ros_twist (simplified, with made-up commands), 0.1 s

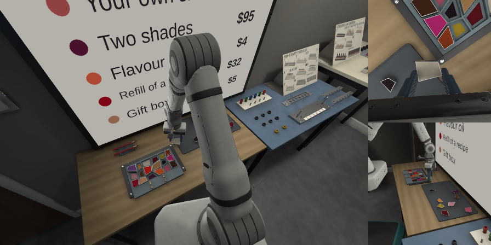R 516 94 62, 0 -1 -100, 24 97 -1, 47. Base. Camera 1 136 774, 66 -11 -74, -17 -99 0

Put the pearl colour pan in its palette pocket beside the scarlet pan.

twist: {linear: {x: -0.119, y: 0.251, z: 0.009}, angular: {x: 0.07, y: -0.02, z: 0.46}}
gripper: {position: 0.037}
cmd_vel: {linear: {x: 0.000, y: 0.000}, angular: {z: 0.00}}
